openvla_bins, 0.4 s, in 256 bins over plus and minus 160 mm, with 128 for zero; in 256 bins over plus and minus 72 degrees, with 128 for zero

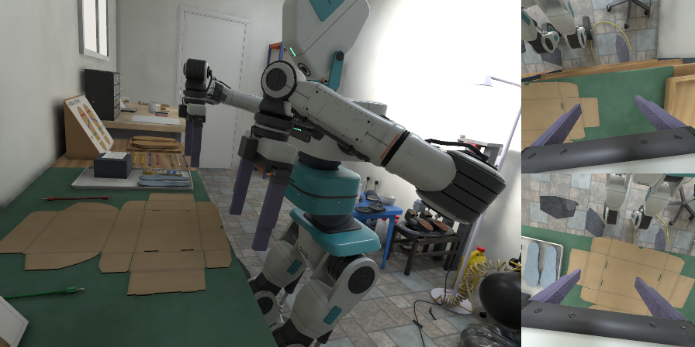R -216 -51 935, -12 95 27, 35 30 -89, 128. L -25 93 554, -25 94 22, 36 30 -88, 128. Base. Camera 422, 12 -95 -27

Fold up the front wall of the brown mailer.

128 128 127 128 128 128 255 129 128 128 128 128 128 255 128 128 124
